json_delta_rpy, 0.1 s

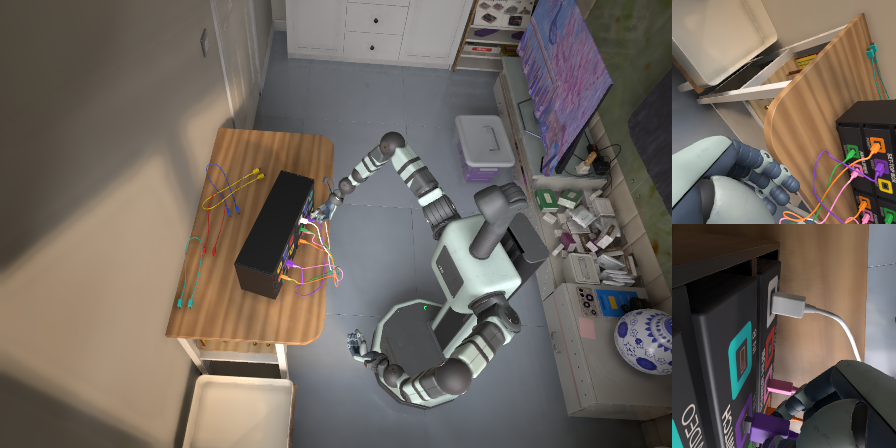R 464 -482 113, 97 23 -8, -12 14 -98, 0, tips 7 32 103, 13 50 106, 6 38 53, -9 36 47. L 467 61 187, 3 -100 8, -50 5 87, 24, tips 12 -21 104, 18 -58 106, 3 -57 105, -10 -58 102. Base. Camera 759 517 1658, -21 -51 -83, -95 30 5

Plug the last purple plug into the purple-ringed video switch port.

{"right": {"position": {"x": 1.4, "y": -0.9, "z": 0.5}, "rotation": {"roll": 0.3, "pitch": -0.2, "yaw": 0.3}, "grip": 0.01}}
